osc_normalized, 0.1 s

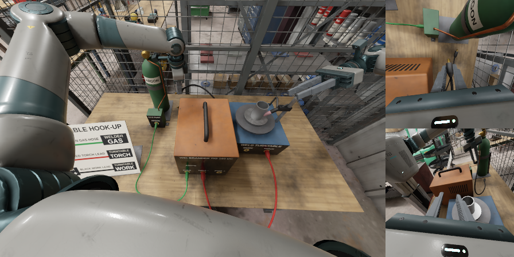R 621 -283 362, -41 81 -42, 88 23 -41, 41. L 668 227 246, 19 7 -98, 90 39 20, 20. Base. Head 14 55. Camera 128 17 706, 55 14 -82, 24 -97 0

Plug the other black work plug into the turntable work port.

[0.000, 0.000, 0.000, 0.000, 0.000, 0.000, 0.37, 0.024, -0.078, 0.001, 0.000, -0.001, -0.032, 0.99, 0.002, 0.000, 0.030, 0.000, 0.000]
